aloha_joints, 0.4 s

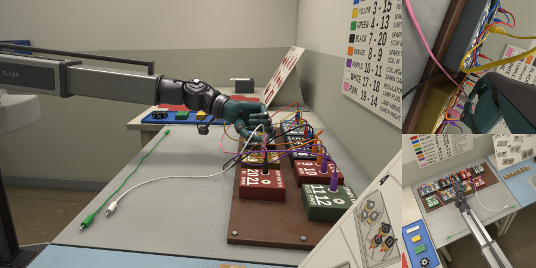R joints -4 83 231 -61 -25 -12, 942 -47 76, 49 -79 -37, 84 54 -4, 0, tips 19 37 104, 19 58 104, 7 33 72, -8 29 65, -17 31 57. Torso joints 609. Base. Camera 931 -751 314, -20 93 -30, 98 20 -2
[-0.066, 1.443, 0.231, -1.063, -0.431, -0.215, 0.00, 0.019, 0.037, 0.104, 0.019, 0.058, 0.104, 0.007, 0.033, 0.072, -0.008, 0.029, 0.065, -0.017, 0.031, 0.057, 0.609, 0.000, 0.000, 0.000]

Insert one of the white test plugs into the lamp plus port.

[-0.067, 1.444, 0.233, -1.046, -0.438, -0.236, 0.00, 0.018, 0.040, 0.102, 0.020, 0.052, 0.101, 0.007, 0.033, 0.071, -0.009, 0.029, 0.064, -0.016, 0.031, 0.058, 0.609, 0.000, 0.000, 0.000]
